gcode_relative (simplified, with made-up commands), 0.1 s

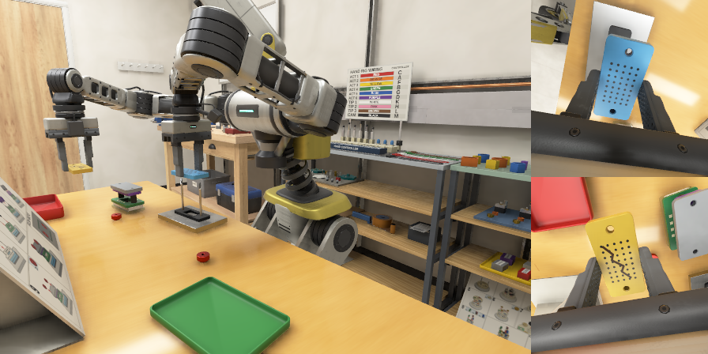R 507 -194 141, -1 1 -100, -98 -19 1, 45. L 277 2 136, 0 0 -100, 96 29 0, 45. Base. Camera 530 752 290, -52 -82 -22, -84 54 0

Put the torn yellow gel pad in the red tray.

T1 G91 G1 X17.5 Y-14.2 Z-8.7 A0.0 B0.0 C-1.0 S35.2
T2 G91 G1 X-0.1 Y-1.6 Z0.4 A0.0 B0.0 C0.0 S34.9
